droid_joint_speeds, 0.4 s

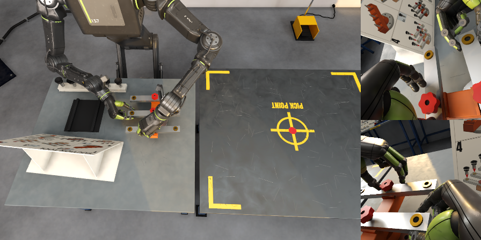R joints 23 20 -58 105 11 -38 90, 429 108 81, 1 84 -54, 100 -2 -1, 14, tips 14 24 124, 17 63 125, 6 45 62, -10 43 56, -22 42 51. L joints 65 52 -76 86 99 -54 -43, 517 212 101, 1 0 -100, -38 92 0, 51, tips 16 -13 124, 24 -79 126, 6 -79 125, -10 -40 64, -22 -39 59. Torso joints 413. Base. Camera 898 385 965, -45 -4 -89, -5 100 -3

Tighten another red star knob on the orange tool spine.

[0.00, 0.00, 0.00, -0.01, 0.00, 0.01, 0.00, 1.00, 0.000, 0.000, 0.000, 0.000, 0.000, 0.000, 0.000, 0.000, 0.000, 0.000, 0.000, 0.000, 0.000, 0.000, 0.000, -0.28, 0.11, 0.20, 0.60, -1.55, 0.10, 2.36, 0.49, 0.000, 0.000, 0.000, 0.000, 0.000, 0.000, 0.000, 0.000, 0.000, 0.000, 0.000, 0.004, 0.000, 0.000, 0.000, 0.002, 0.000, 0.000, 0.000]
